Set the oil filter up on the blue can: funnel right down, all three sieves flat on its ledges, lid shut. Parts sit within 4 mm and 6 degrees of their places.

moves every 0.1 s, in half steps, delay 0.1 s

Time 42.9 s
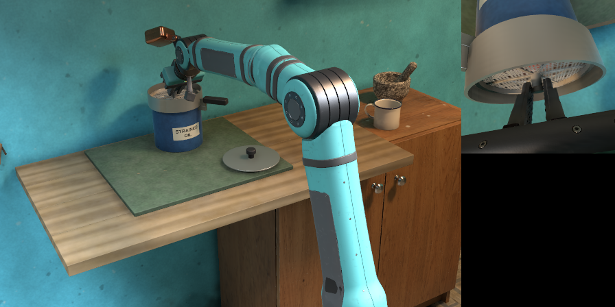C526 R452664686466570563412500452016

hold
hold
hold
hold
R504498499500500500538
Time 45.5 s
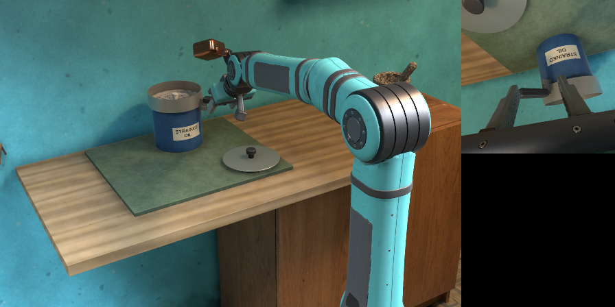C526 R489666652468569565410500456054

R585584460497504499500
R575580466500504500500
R561572476500504500500
R543558485
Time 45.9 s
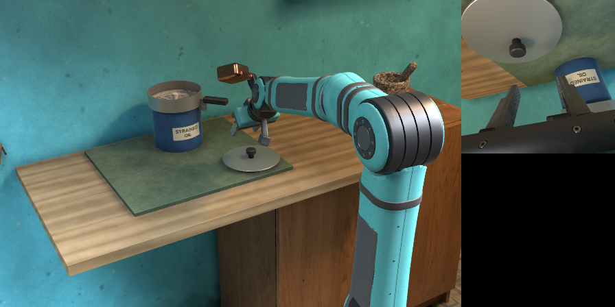C526 R504680646469569565409500458054

R528546495
R515528500
hold
hold
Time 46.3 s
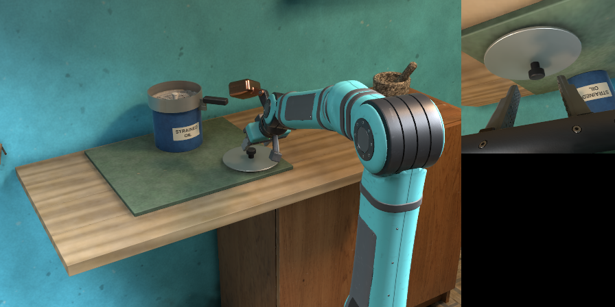C526 R509689644470569566409499459054

R501496497
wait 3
R499498498
hold
hold
R494510511
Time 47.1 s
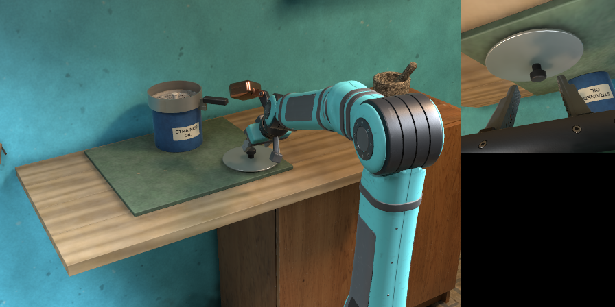C526 R510690644470569565409500459054

R487524522
R485534532
R485534532
R489528526
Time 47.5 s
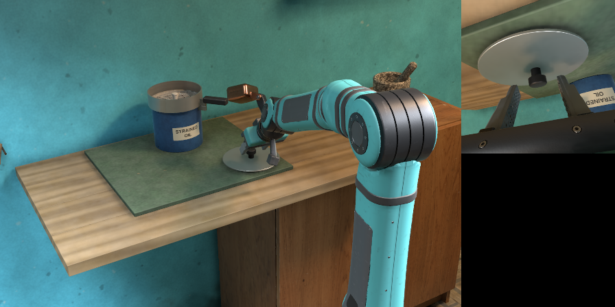C526 R507695649470570565409500459054

R490520519
R496510510
hold
R500498500
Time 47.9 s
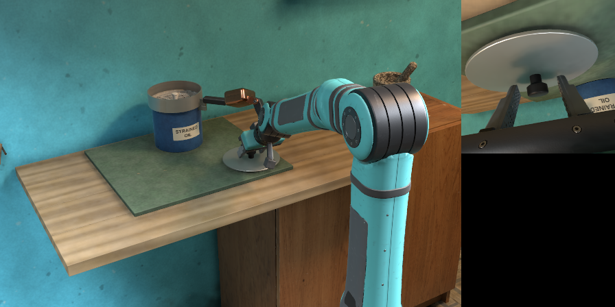C526 R506698652470570565409500459054

R501498497502500499483
hold
hold
R500496500
